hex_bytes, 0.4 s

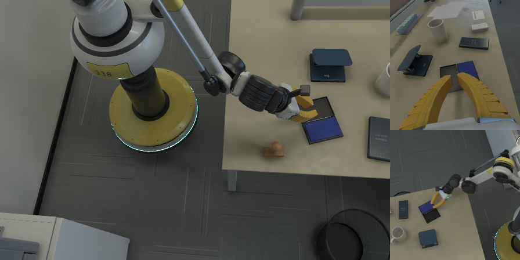R 259 928 444, 68 72 15, 20 2 -98, 14. Camera 1016, -9 92 39, 100 10 0

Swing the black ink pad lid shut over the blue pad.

82C6F3AD37FE8397C2E1D
